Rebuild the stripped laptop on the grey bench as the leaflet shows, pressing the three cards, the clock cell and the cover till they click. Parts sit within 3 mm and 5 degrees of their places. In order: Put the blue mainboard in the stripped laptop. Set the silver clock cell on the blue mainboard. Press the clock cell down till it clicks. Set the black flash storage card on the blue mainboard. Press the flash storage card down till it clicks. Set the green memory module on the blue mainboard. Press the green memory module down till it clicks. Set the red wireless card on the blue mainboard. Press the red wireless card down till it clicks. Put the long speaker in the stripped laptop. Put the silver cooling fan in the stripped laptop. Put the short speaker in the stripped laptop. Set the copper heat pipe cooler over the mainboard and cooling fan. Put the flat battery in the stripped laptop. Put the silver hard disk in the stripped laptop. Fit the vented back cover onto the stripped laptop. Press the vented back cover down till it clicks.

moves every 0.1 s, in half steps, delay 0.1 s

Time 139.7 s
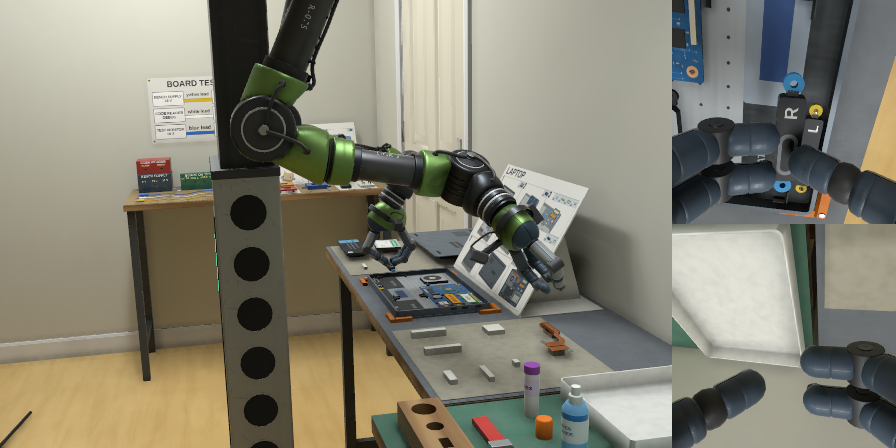C512 R583587532555582484491525596018t500482630i512517631m488517631e469520547 L527613672504600503402504482005t500511629i512489631m488489631e464526654

L500508354
L500516364495502503500
L498530396
L500542433496502501500
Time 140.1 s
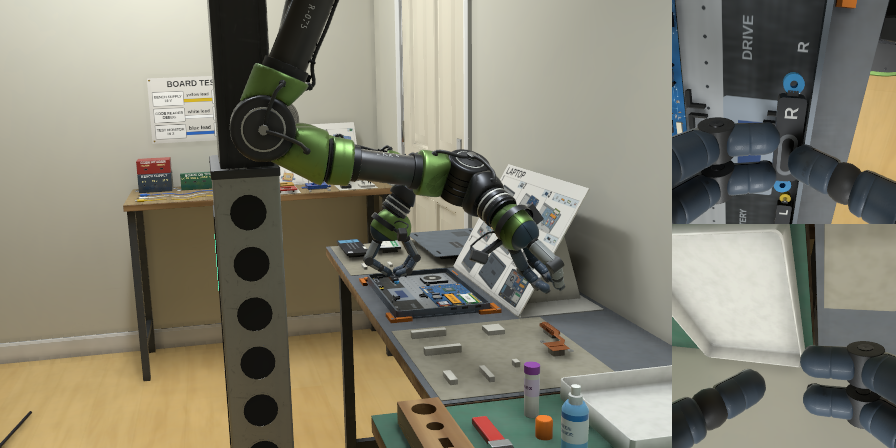C512 R583586532555582484491525596018t500482630i512517631m488517631e469520547 L527614650503600503401503484005t500511629i512489631m488489631e465526668

L498538465
hold
hold
hold
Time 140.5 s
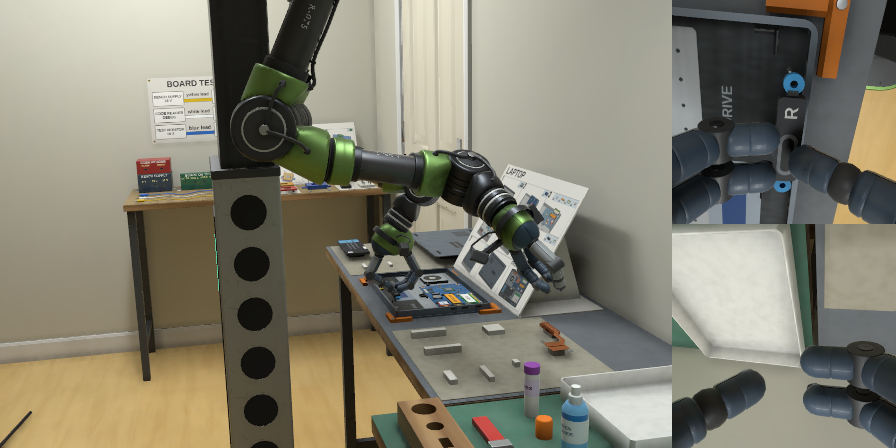C512 R583587532555582484491525596018t500482630i512517631m488517631e469520547 L527619641502600502401502484005t500511629i512489631m488489631e470527671

L500500500
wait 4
L502500502
hold
hold
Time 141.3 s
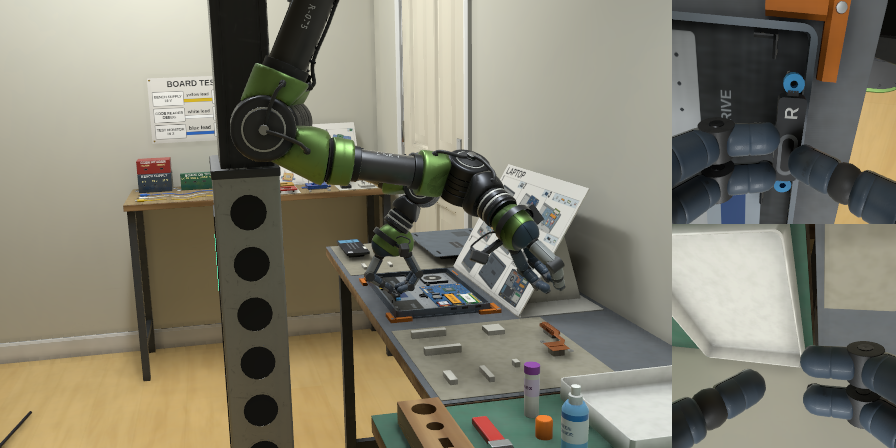C512 R583587532555582484491525596018t500482630i512517631m488517631e469520547 L527619641502600501401502484005t500511629i512489631m488489631e470527670

hold
L500510500496498501500
L502518500493498503500
L502524500493498505500
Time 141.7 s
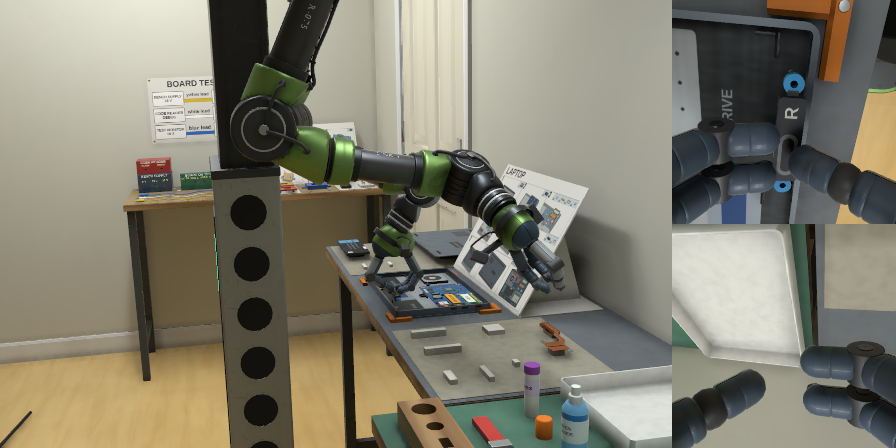C512 R583587532555582484491525596018t500482630i512517631m488517631e469520547 L527620642502600500401502484005t500511629i512489631m488489631e470527670

L502522500
L502520500
L500518502498500500500
hold
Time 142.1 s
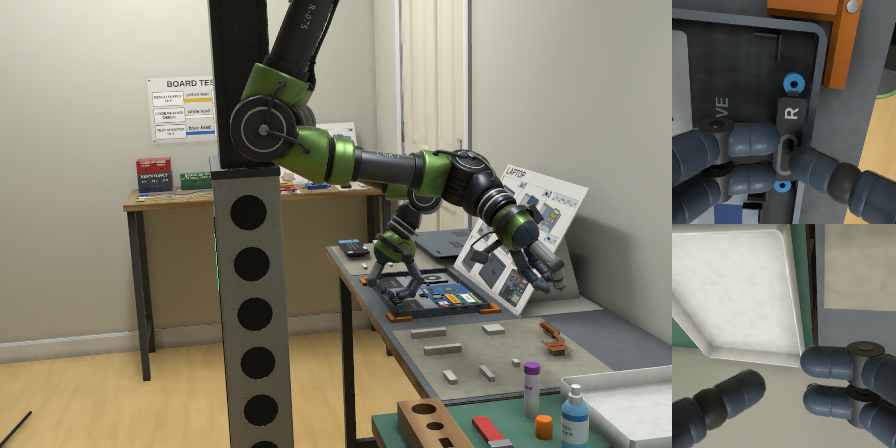C512 R583587532555582484491525596018t500482630i512517631m488517631e469520547 L528624641500600498401499483005t500511629i512489631m488489631e472528668

hold
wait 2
L500500498
hold
hold
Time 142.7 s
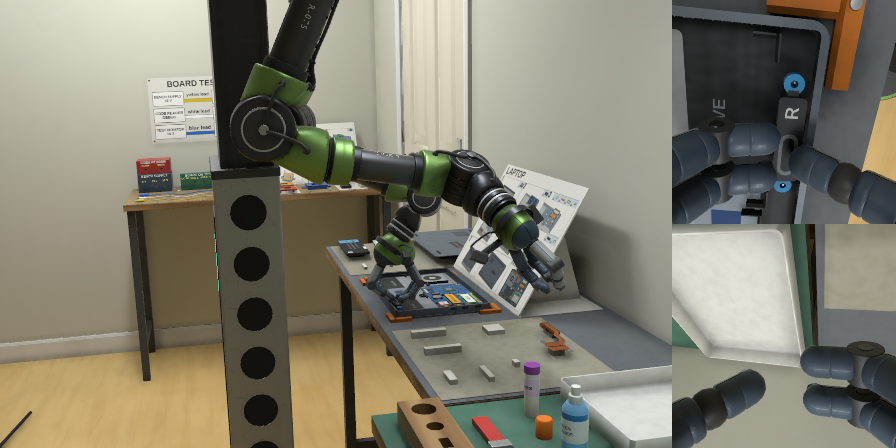C512 R583587532555582484491525596018t500482630i512517631m488517631e469520547 L528625642500600497401500483005t500511629i512489630m488489630e473528668

hold
Lt500497499i500502500m500502500
Lt500499500i500501500m500501500
Lt500501500i500499500m500499500
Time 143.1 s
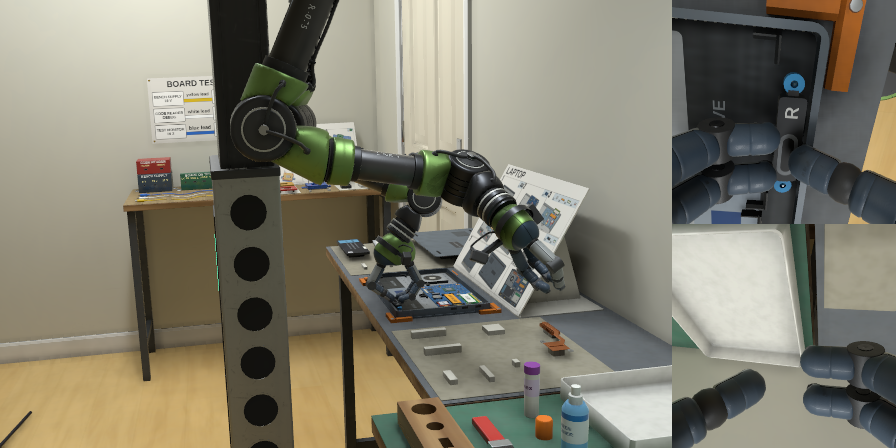C512 R583586532555582484491525596018t500482630i512517631m488517631e469520547 L528625641500600497401500484005t500511629i512489631m488489631e473528668

Lt500503500i500498500m500498500
Lt500504500i500496500m500496500
hold
hold
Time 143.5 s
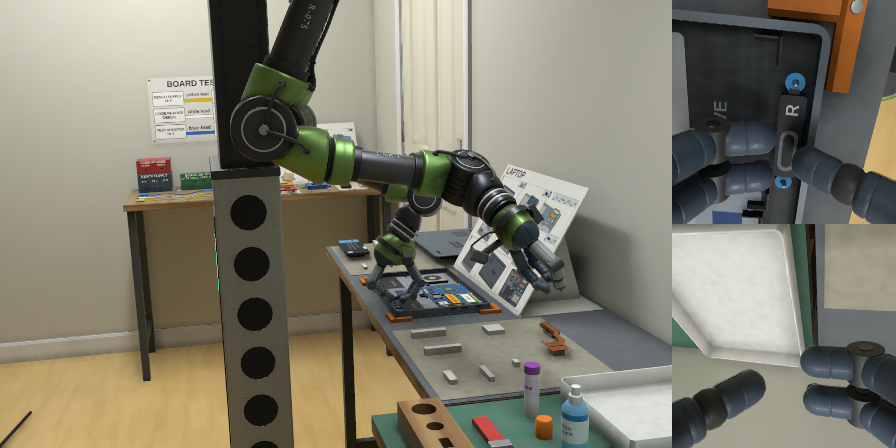C512 R583587532555582484491525596018t500482630i512517631m488517631e469520547 L528625641500600497401500483009t500513629i512487631m488487631e473528668

Lt500503501
hold
L498500500t500503501
L498498500
Lt500503501
hold
L500498500
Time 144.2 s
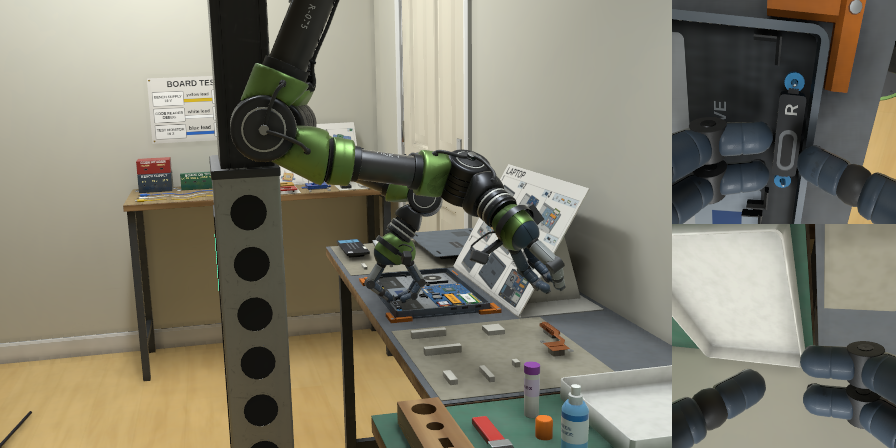C512 R583587532555582484491525596018t500482630i512517631m488517631e469520547 L528625641500600497401500483014t500516629i512485631m488485631e473528668

hold
Lt500499500
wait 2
R503504509498492502500t500501500i500499500m500499500 L500488500
R507510519495482505500 L498478500
R510518532492472509500 L498466500
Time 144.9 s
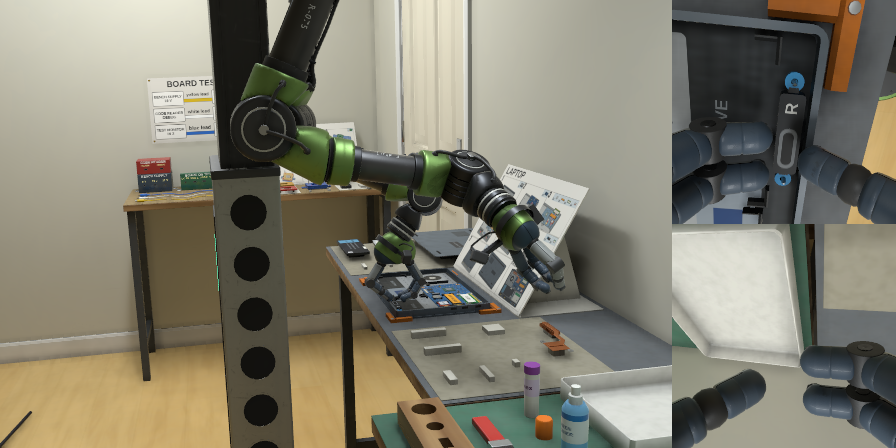C512 R583587533555582485489525596017t500482630i512517631m488517630e469520547 L528624641500600497401500483014t500516629i512485631m488485631e472528668

R513524541490464510500 L500460500501500496500
R514526547488458512500 L501450504503500492500
R515528550488456512500 L506444511506500487500
R515528550487454514500 L513444529509498483500
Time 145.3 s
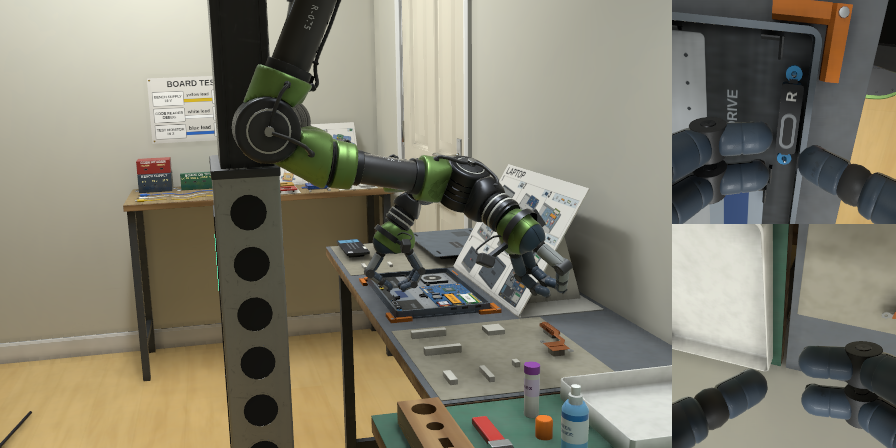C512 R585591539553584491470529591016t500483630i512516631m488516630e470521545 L528617642502600498401502483014t500516629i512485631m488485631e469527669

R515528552487454514500 L524450547511498482500
R515530552487454514500 L532456561511498482500
R517528552488454512500 L537460568512500480500
R517530552488454512500 L536462570512500480500
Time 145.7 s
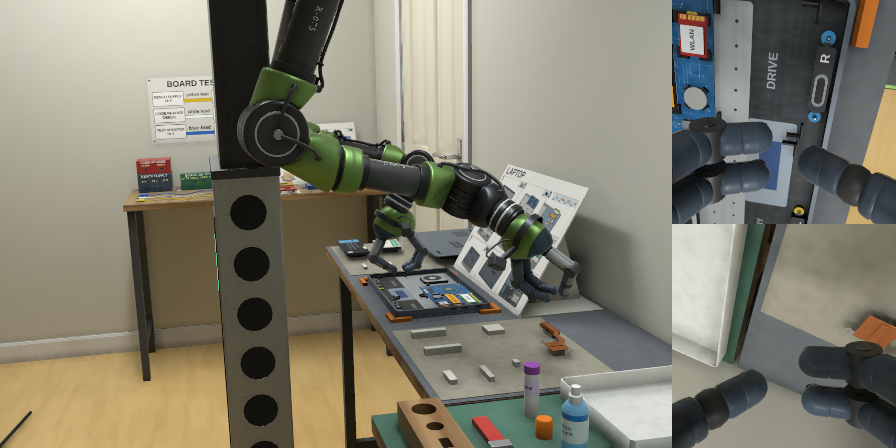C512 R588595547548588497446532578016t500483630i512516631m488516630e473522543 L532609649512599503402512483014t500516629i512485631m488485631e464525670

R517528550487454514500 L536464570514500480500
R517528552487454514500 L538464572514500480500
R517528550487454514500 L538464572514500480500
R515530552487454514500 L538464572512500480500
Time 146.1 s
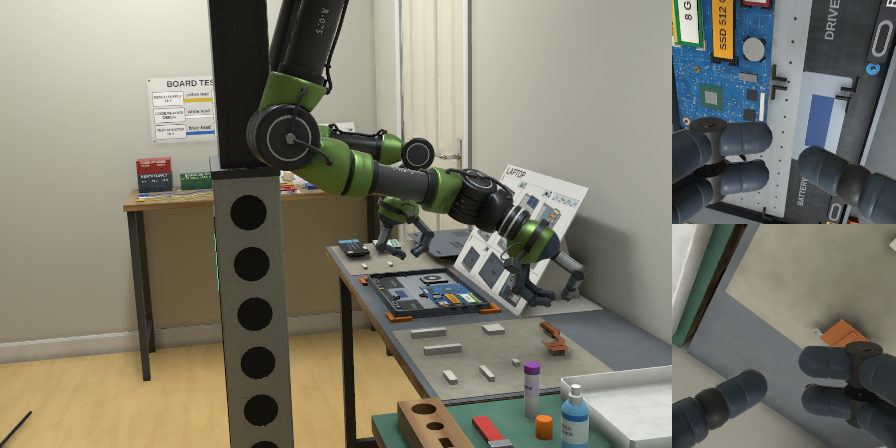C512 R591600555541591501427532560016t500483630i512516631m488516630e477523543 L538604660523597509404524484014t500516629i512485631m488485631e460524665

R517528552487452514500 L538464570512500480500
R517528552487452514500 L536464570512500480500
R517528552488454512500 L538462572514500480500
R517528552488454512500 L536462572514500480500
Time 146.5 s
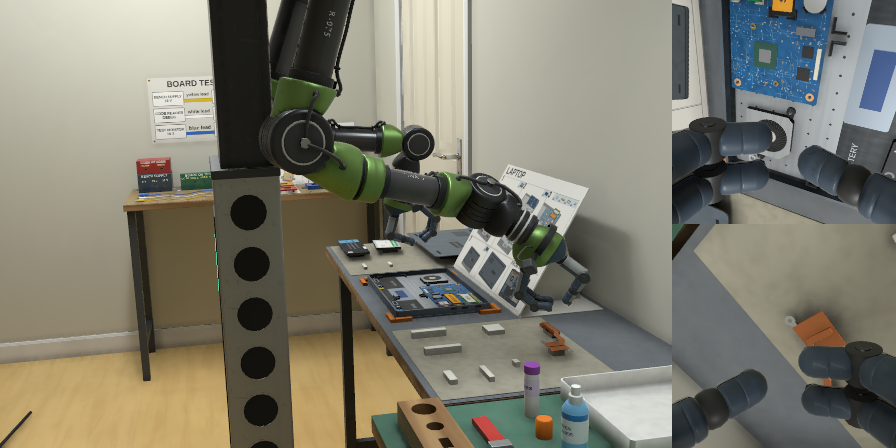C512 R593605563533594504412529537016t500483630i512516631m488516630e482525543 L545598671533593514407535486014t500516629i512485631m488485631e458524660

R517528552488454512500 L538462572514500480500
R517530552487454514500 L536464570512498480500
R517530552487454514500 L537466568512498480500
R514532545487456514500 L533468563511498482500
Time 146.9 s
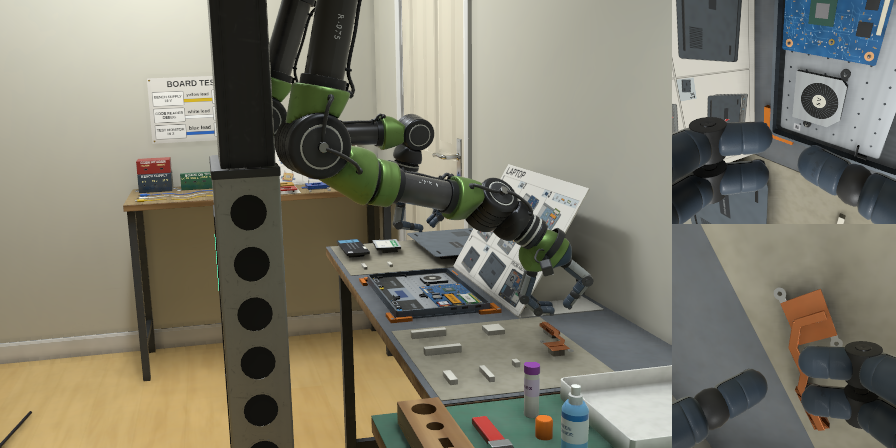C512 R596609571525597504404524512016t500483630i512516631m488516630e488527545 L551592682543588520412545488014t500516629i512485631m488485631e459524654

R511532539490458512500 L528472556511500484500
R508530526492464511500 L522476545508500487500
R503526515492472509500 L517482531506500491500
R503518507495482505500 L509490520
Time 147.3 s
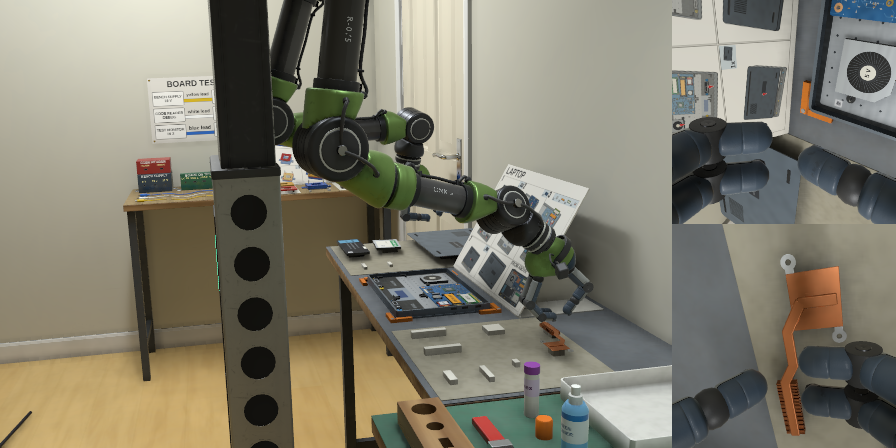C512 R598615577517598503402518489016t500483630i512516631m488516630e495529547 L556588690550583524416553490014t500516629i512485631m488485631e462524651

L503494509503500496500
L499498504
hold
R498498500
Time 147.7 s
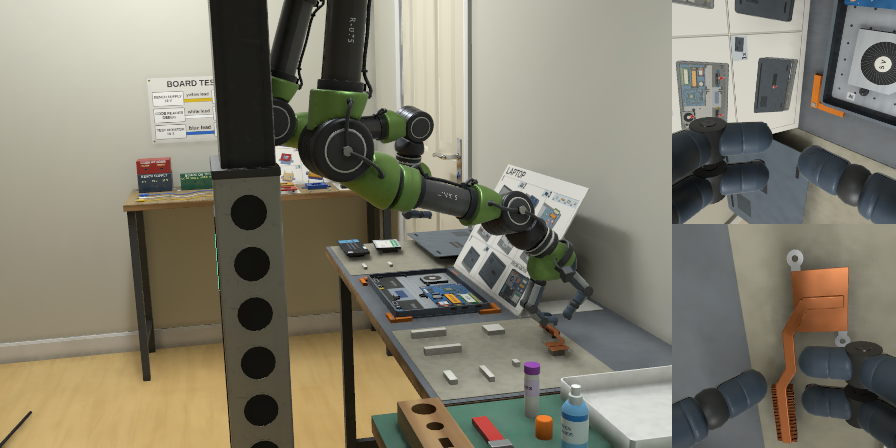C512 R598616578516599503403516483016t500483630i512516631m488516630e497529548 L557587692552582525417555491014t500516629i512485631m488485631e462524650

hold
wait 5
R500516502 L498500498
R499530506
R499542506500498500500
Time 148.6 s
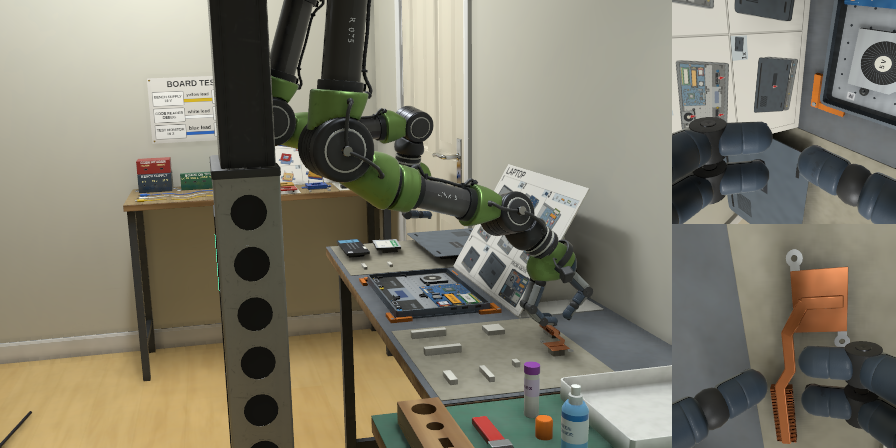C512 R598617578516599502403516483016t500483630i512516631m488516630e497529548 L557587692552582525417555491014t500516629i512485631m488485631e462524650

R499542506 L498498500
R498536502
R498528502
hold
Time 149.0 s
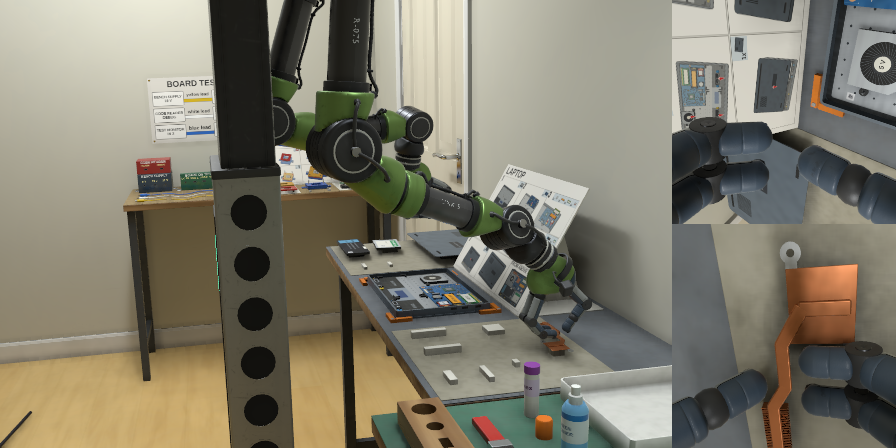C512 R598624579515599502403516483016t500483630i512516631m488516630e501530549 L557587692552582525417555491014t500516629i512485631m488485631e462524650

R498508500 L498500500
hold
hold
hold
Rt500505500i500496501m500495500
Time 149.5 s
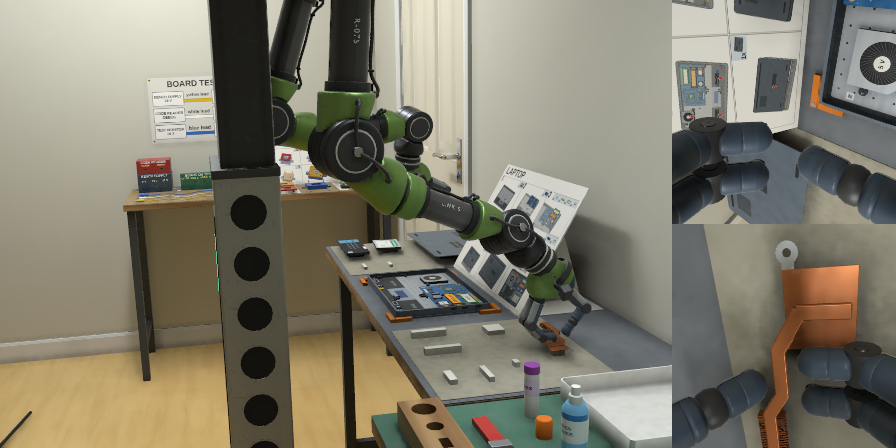C512 R598625579516599503403516483016t500483630i512515630m488516630e502530549 L557587692552582525417555491014t500516629i512485631m488485631e462524650

hold
Rt500505500i500496501m500495500
Rt500505500i500496501m500495500
Rt500505500i500496501m500495500
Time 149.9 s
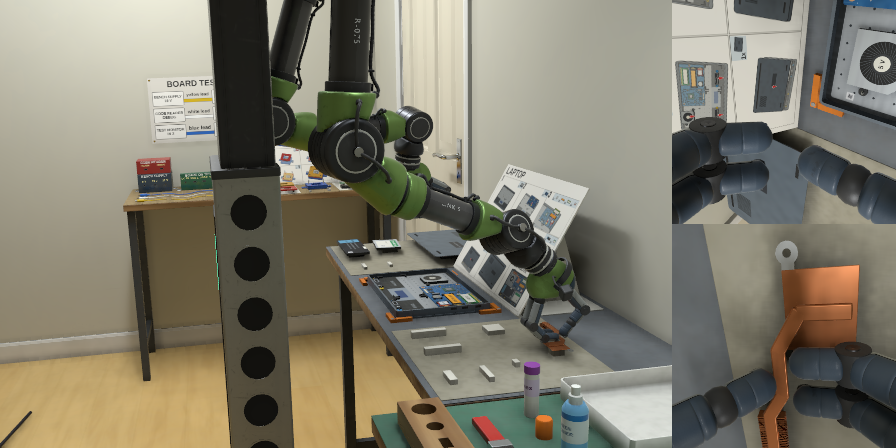C512 R598625579515599503403516483006t500488630i512511630m488511631e502530549 L557587692552582525417555491014t500516629i512485631m488485631e462524650

Rt500505500i500496501m500495500
Ri500500501m500498500
R500502500t500502498i500499499m500500499
Rt500503497i500498498m500499498
hold
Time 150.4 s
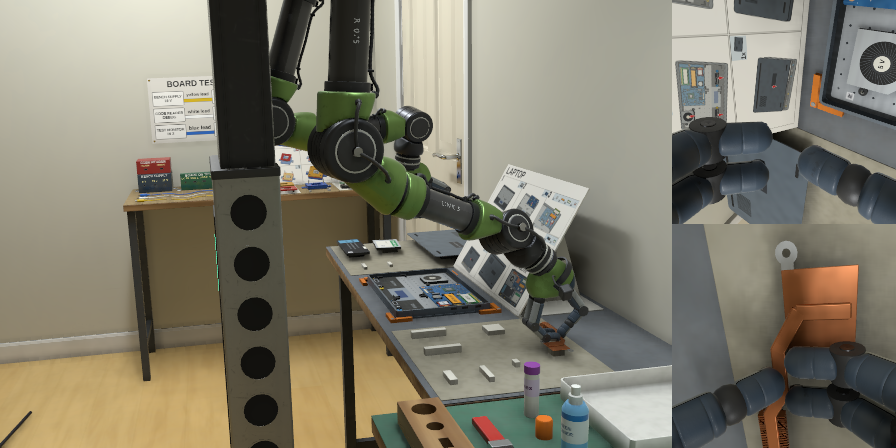C512 R598625579516599503403516483000t500492630i512509631m488508631e501530549 L557587692552582525417555491014t500516629i512485631m488485631e462524650

Rt500504498i500497499m500497499
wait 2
R498494500
R500486500
R500472500
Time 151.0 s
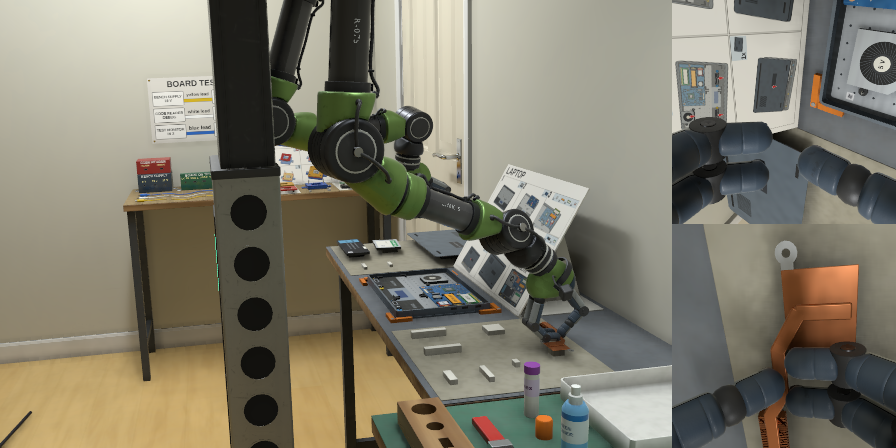C512 R598625579515599503403516483000t500492630i512509630m488508631e502530549 L557587692552582525417555491014t500516629i512485631m488485631e462524650

R498456502
R489442514
R478434533
R460446564
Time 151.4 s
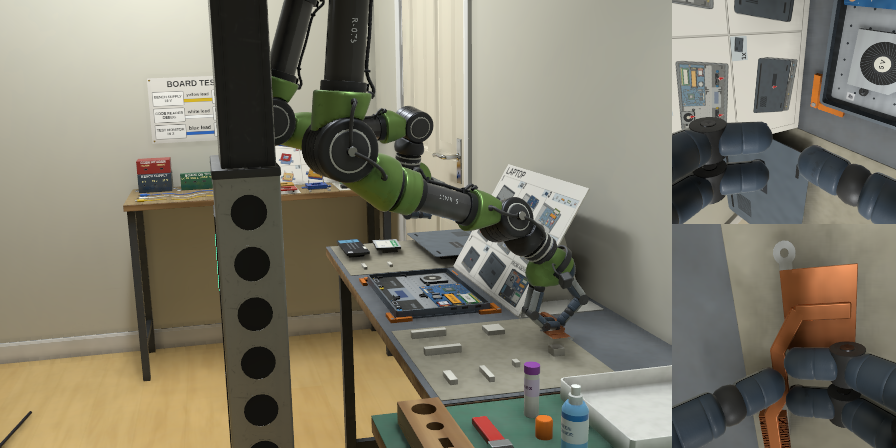C512 R597618580516599503403516483000t500492630i512509630m488508631e499530548 L557587692552582525417555491014t500516629i512485631m488485631e462524650

R445468590
R436486608500500498500
R430496615
R430498619
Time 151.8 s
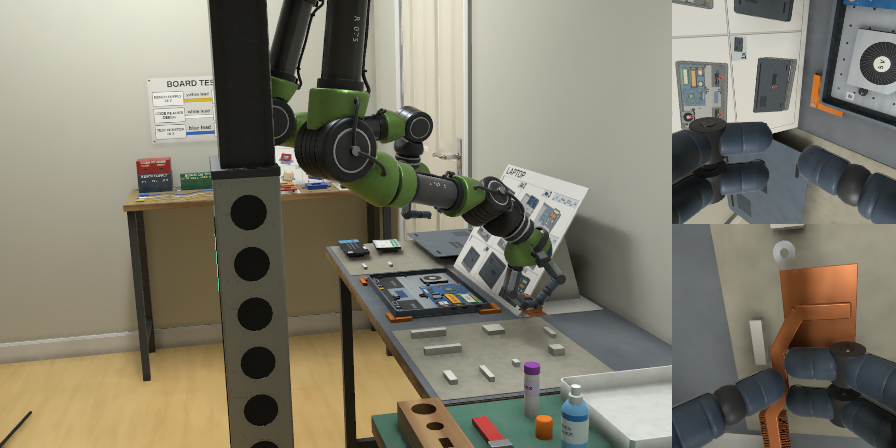C512 R589613593516599502403516482000t500492630i512509630m488508631e497529543 L557587692552582525417555491014t500516629i512485631m488485631e462524650

R430498619502502498500
R430500615
R436504608
R449518582
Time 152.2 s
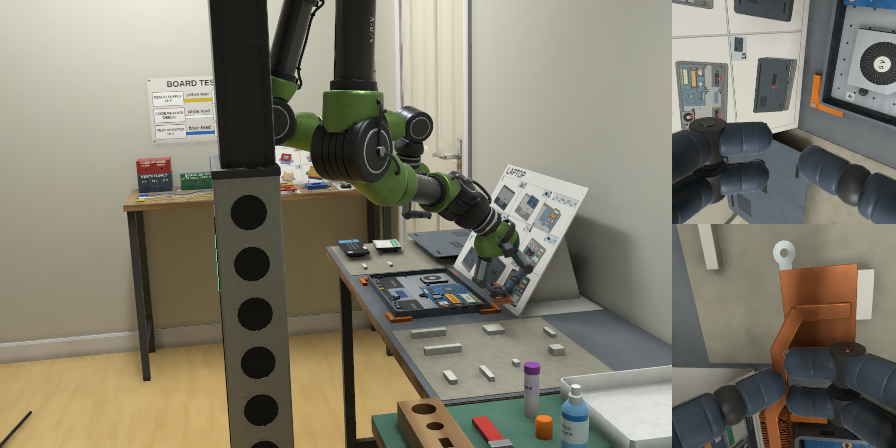C512 R579613612517598502403518483000t500492630i512509630m488508631e504530542 L557587692552582525417555491014t500516629i512485631m488485631e462524650

R465526557
R481526527
R492516511
hold
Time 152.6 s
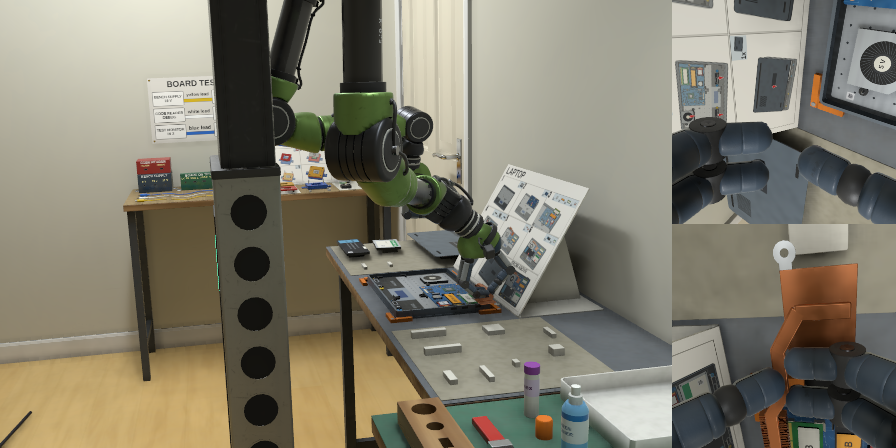C512 R574617621517598502403517484000t500492630i512509630m488508631e509530547 L557587692552582525417555491014t500516629i512485631m488485631e462524650

hold
hold
hold
B500507500
B500518500
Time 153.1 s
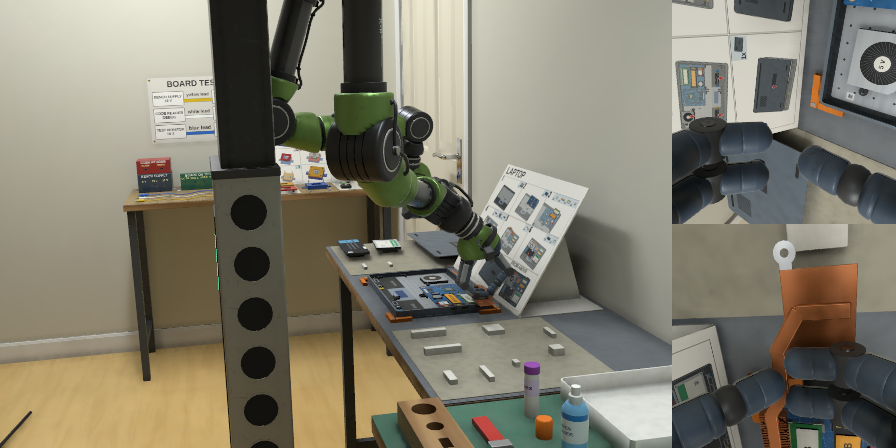C512 R574617621517599503403517483000t500492630i512509630m488508631e509530547 L557587692552582525417555491014t500516629i512485631m488485631e462524650

B500531500
B500542500
B499552500
B499558500
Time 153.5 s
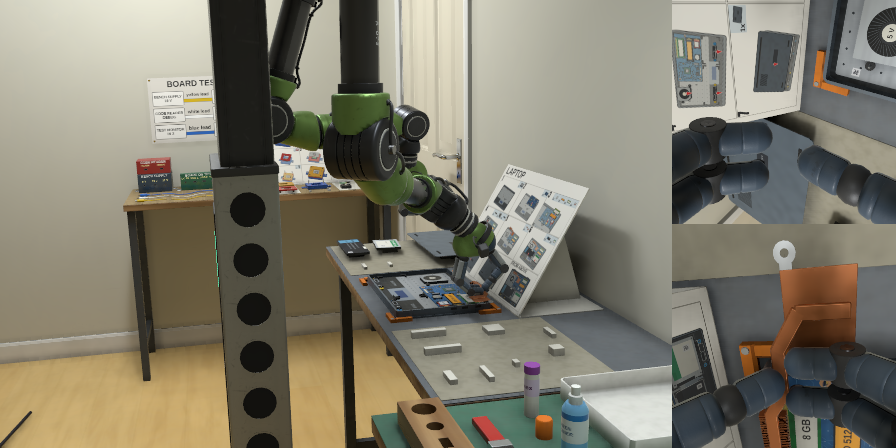C512 R572617631517599503403517484000t500492630i512509630m488508631e507530558 L555586702552582526417555491014t500516629i512485631m488485631e460524661

B500561500
B500560500
B499557500
B499550500
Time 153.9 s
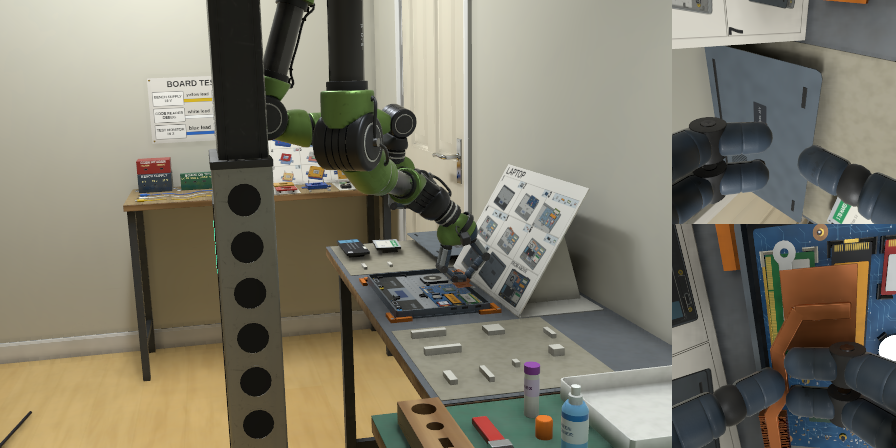C512 R567617656517599503403517483000t500492630i512509630m488508631e503530582 L551587728552582525417555491014t500516629i512485631m488485631e456524685

B500541500
B500530501
B500518501
hold
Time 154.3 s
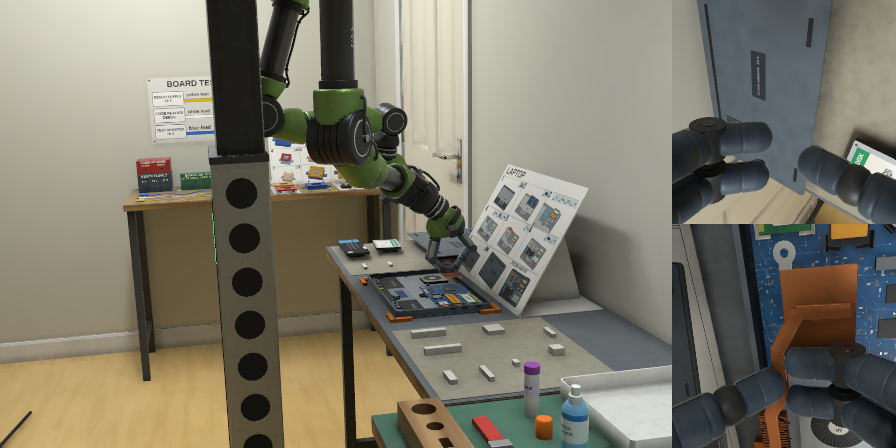C512 R564617674517599502403517483000t500492630i512509630m488508631e500530600 L547587746552582525417555491014t500516629i512485631m488485631e453524703

hold
hold
hold
hold
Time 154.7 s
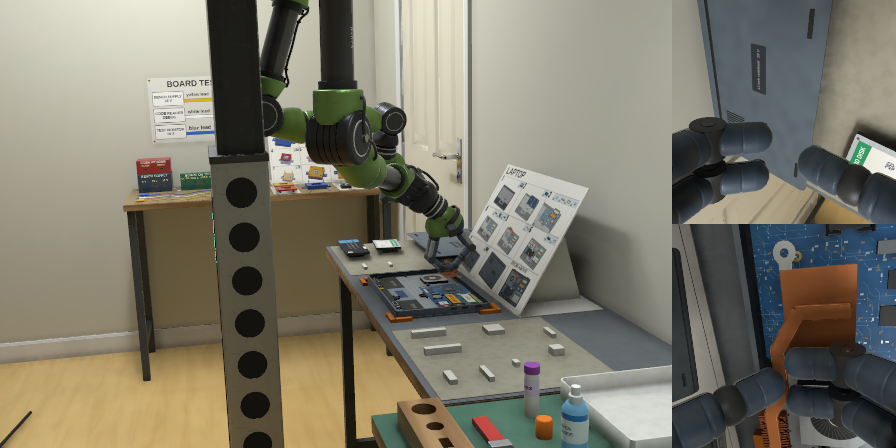C512 R564617675517599503403517483000t500492630i512509630m488508631e499530601 L547587746552582525417555491014t500516629i512485631m488485631e452524704

hold
hold
hold
Rm500496497
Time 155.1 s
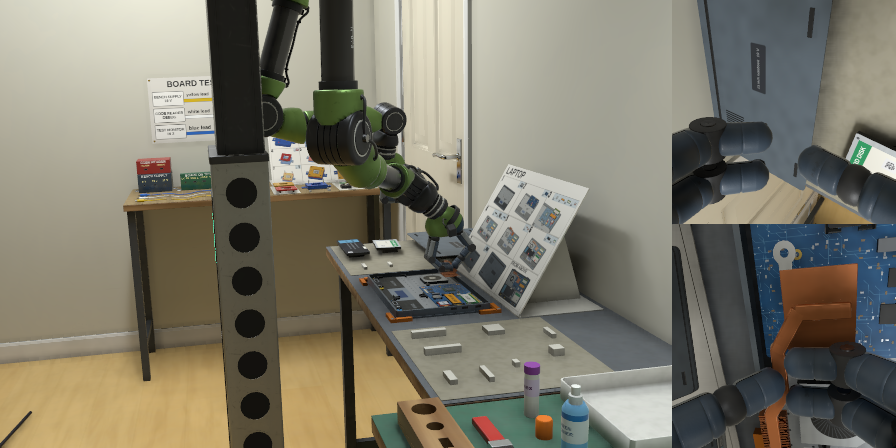C512 R564617675517599503403517483000t500492630i512509630m488508631e500530601 L547587747552582525417555491014t500516629i512485631m488485631e452524704

hold
hold
hold
hold
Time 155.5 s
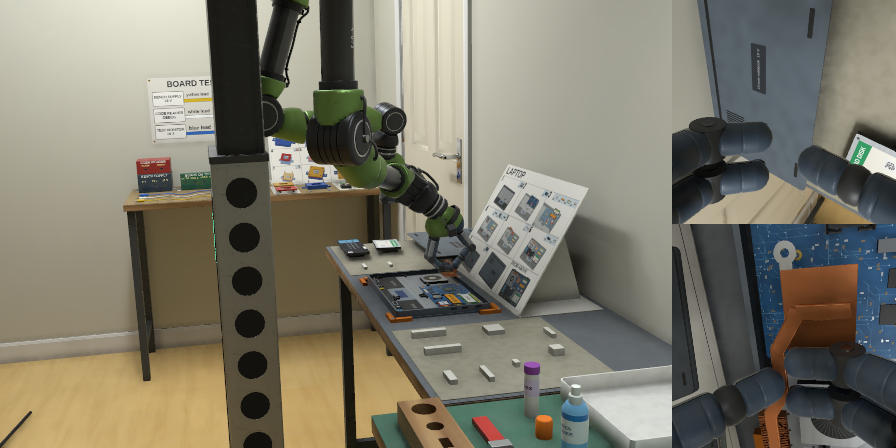C512 R564617675517599503403517483000t500492630i512509630m488508630e500530601 L547587746552582525417555491014t500516629i512485631m488485631e452524704

R498516502502500502500
R498530502501502506500
R500538502502502509500
R500536502
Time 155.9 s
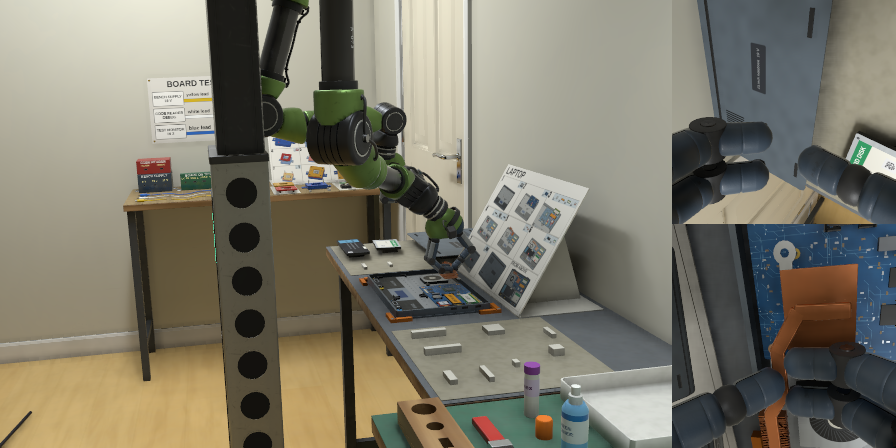C512 R564619675516599503403516484000t500492630i512509630m488508630e500530602 L547587747552582525417555491014t500516629i512485631m488485631e452524704

R500530500
R500524500
R498516500
hold
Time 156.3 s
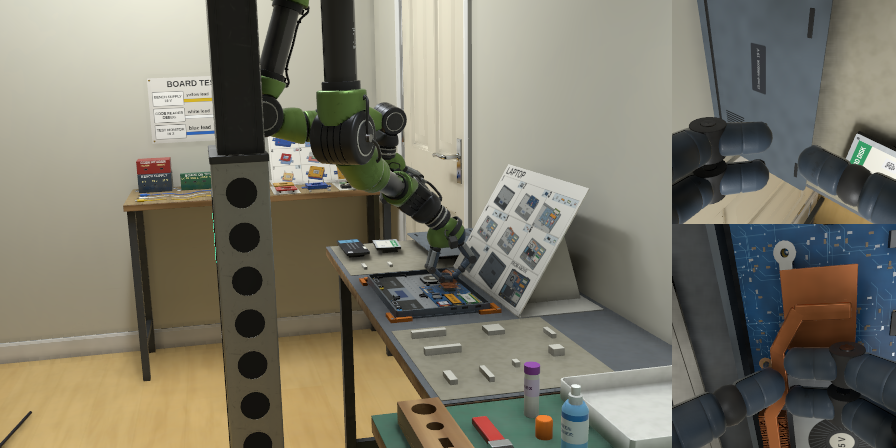C512 R564624676513599504402513484000t500492630i512509630m488508630e502531605 L547587746552582525417555491014t500516629i512485631m488485631e452524704

hold
hold
hold
Rt500502499i500499500m500498499
Rt500501500i500499500m500499500
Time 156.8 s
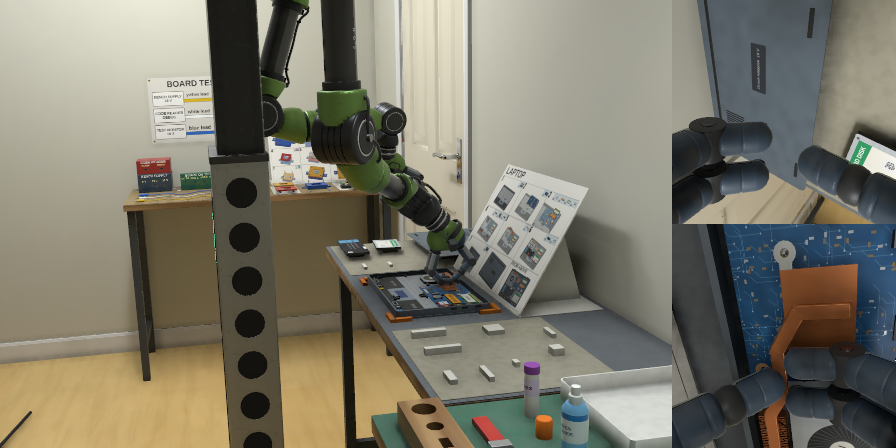C512 R564625676513599504402513484000t500492630i512509630m488508630e502531605 L547587746552582525417555491014t500516629i512485631m488485631e452524704

Rt500498500i500502500m500502500
Rt500497500i500503500m500503500
Rt500494500i500506500m500506500
Rt500493500m500506500
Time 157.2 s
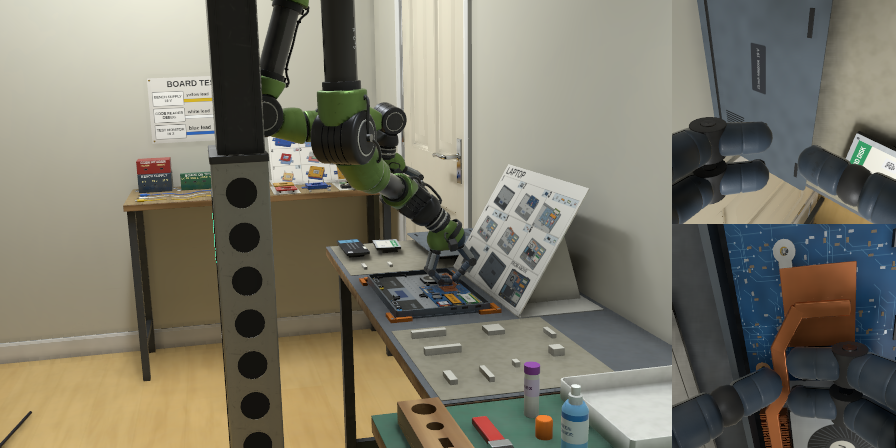C512 R564625676513599504402513484003t500489630i512511630m488509630e502531605 L547587747552582525417555491014t500516629i512485631m488485631e452524704

hold
hold
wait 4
Rt500501499 Lt500503503i500497502m500497502
Lt500515512i500485511m500485511
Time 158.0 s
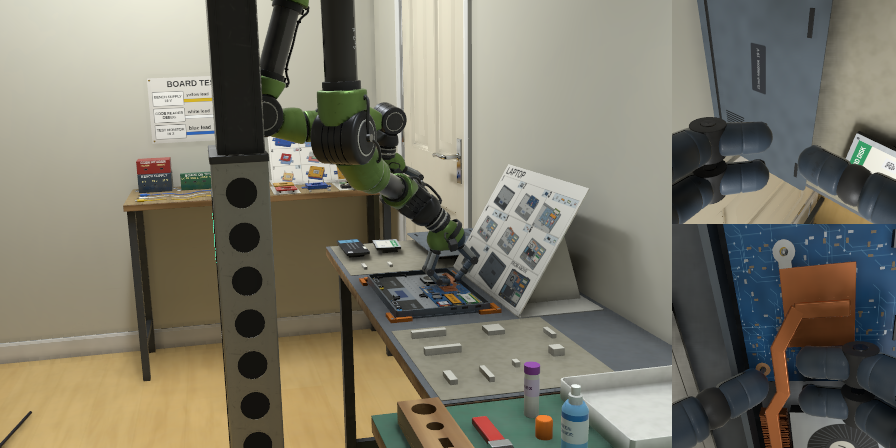C512 R564625676513599504402513484014t500483630i512515631m488514630e502531605 L547587746552582525417555491014t500516629i512485631m488485631e452524704

Lt500536518i500464517m500464517
Lt500549513i500452513m500452513
Lt500542504i500457504m500458504
Li500475499m500475499
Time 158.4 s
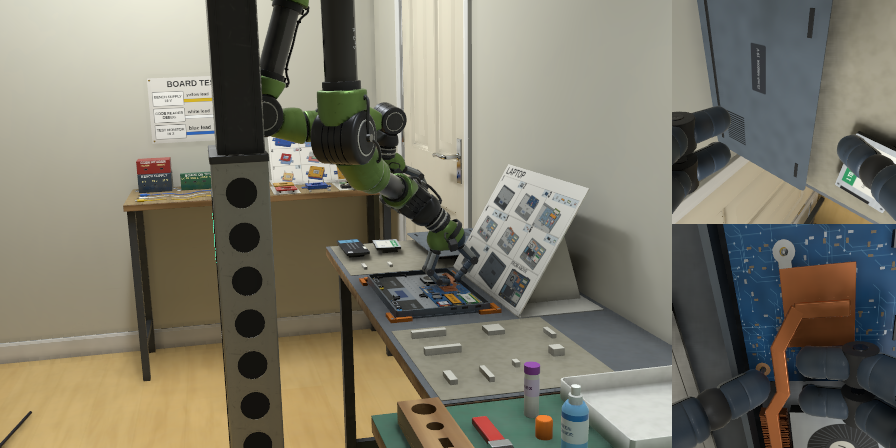C512 R564625676513599504402513484013t500484629i512515631m488514630e502531605 L547587746552582525417555491080t500549647i512452648m488452648e452524704

Lt500511498i500488498m500488498
hold
hold
R500482500 L493502503500500502500t500491500i500509500m500509500
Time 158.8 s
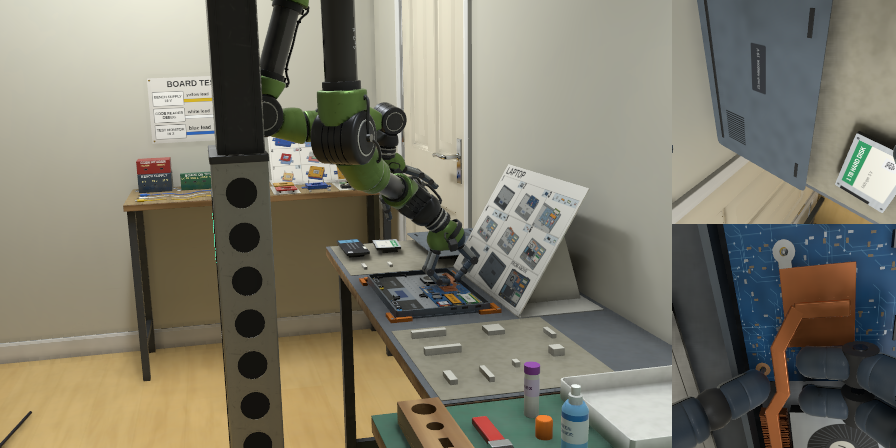C512 R564625676513599504402513484013t500484629i512515631m488514630e502531605 L547587746552582525417555491126t500575646i512426647m488426647e452524704

R500462500500504500500 L487506506497500504500t500488500i500512500m500512500
R499440496503512496500 L480510511497500508500t500489500i500511500m500511500
R498430489505524493500 L475514514494500509500t500490499i500510499m500510499
R500434465508534489500 L468518519494500511500t500489500i500511500m500511500
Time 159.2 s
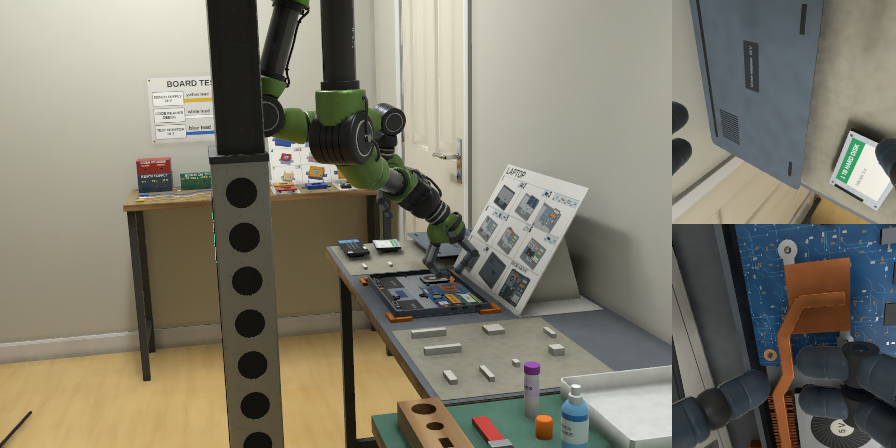C512 R564620676514599504402514488013t500484629i512515631m488514630e501531604 L545588748550583524416553490107t500563646i512438647m488439647e453524703

R505444440510542488500 L463520522494500513500t500489500i500511500m500511500
R510456414511546486500 L461522525493500515500t500488500i500512500m500512500
R512464401511548486500 L458524527493500517500t500489500i500511500m500511500
R514468393511548486500 L457526527492498519500t500489500i500511500m500511500
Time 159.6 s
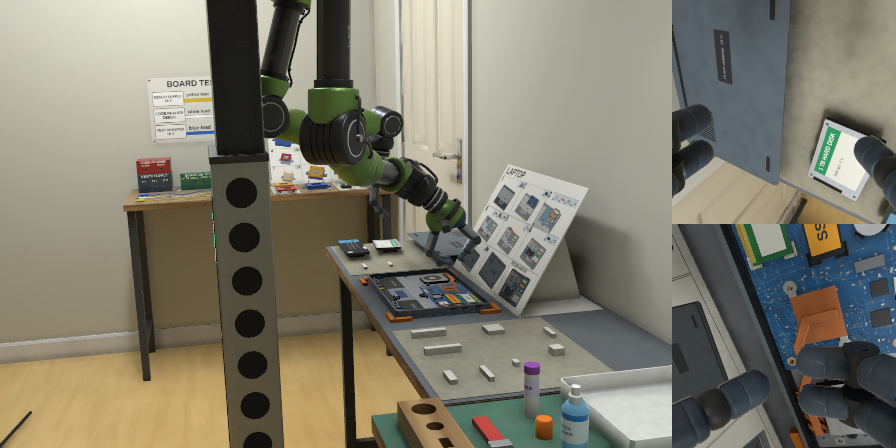C512 R565611667521598506403521510013t500484629i512515631m488514630e497530596 L540591751544588521412547489079t500549646i512452647m488453647e455525700

R512470390511548486500 L456526529491498519500t500498500i500501500m500501500
R512470390511548484500 L454526528491498519500t500496500i500503500m500503500
R512470392511548484500 L456526529491500517500t500497500i500503500m500503500
R512470392511548484500 L456526529493500517500t500495500i500505500m500505500
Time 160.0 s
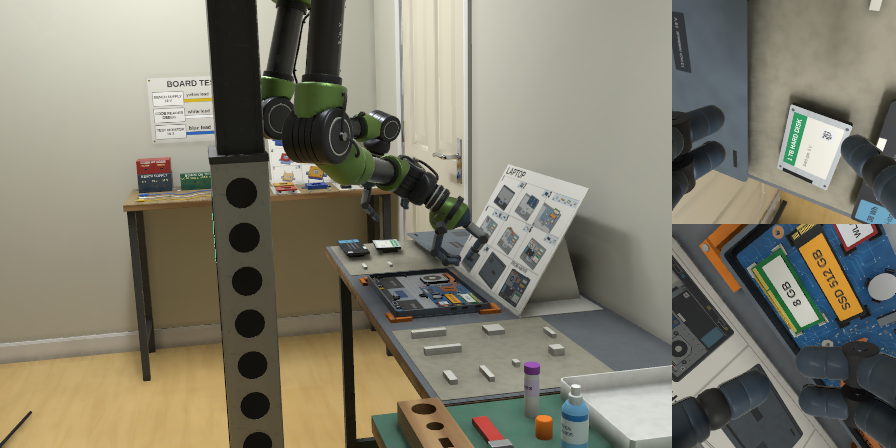C512 R567606650530595505411526536013t500484629i512515631m488514630e490528588 L533596756535592517408537486066t500542646i512458647m488459647e460526699

R512470392511548486500 L456526529493500517500t500495500i500505500m500505500
R512470390509548485500 L454528528492500519500t500499500i500501500m500501500
R514470393509548485500 L454528528491500519500t500495499i500504499m500504499
R512472392509548483500 L454528528491500519500t500498500i500502500m500502500
